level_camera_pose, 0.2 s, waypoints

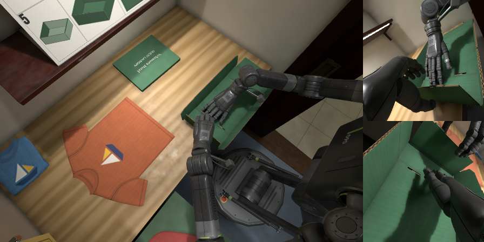R 243 869 384, -1 100 2, -76 1 -65, 30, tips 55 104 74, 27 144 97, 5 155 100, -18 145 97, -40 123 85. L 149 781 266, 8 90 42, -18 43 -89, 65, tips 15 -7 125, 21 -86 126, 4 -86 125, -13 -87 122, -27 -89 109. Base. Camera 857, 6 93 36, 100 -6 0
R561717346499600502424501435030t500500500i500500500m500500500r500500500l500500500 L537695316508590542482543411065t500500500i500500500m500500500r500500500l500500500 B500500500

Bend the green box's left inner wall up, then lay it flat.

R562721346508599507424511435015m499471524 L537697313506595532482533407071t500504500i500496500m500496500r500496500l500497499
